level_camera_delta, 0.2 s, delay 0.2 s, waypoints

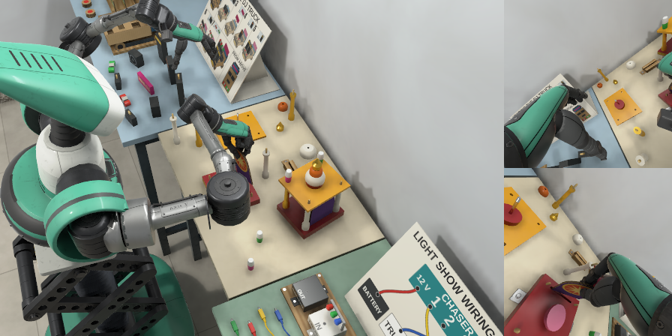R -34 1135 999, 19 95 -26, 91 -6 42, 0, tips 14 36 125, 24 49 125, 7 53 125, -10 42 56, -22 42 51. L -170 964 1207, 0 100 0, -92 0 -39, 96, tips 15 12 123, 21 -106 124, 4 -106 125, -13 -107 122, -28 -104 102. Base. Camera 1265, 0 77 64, 100 0 0

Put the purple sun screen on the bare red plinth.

R504501499500500500500t504512496i500499500m500497498r500501500l500500501 L500500500 B500500500
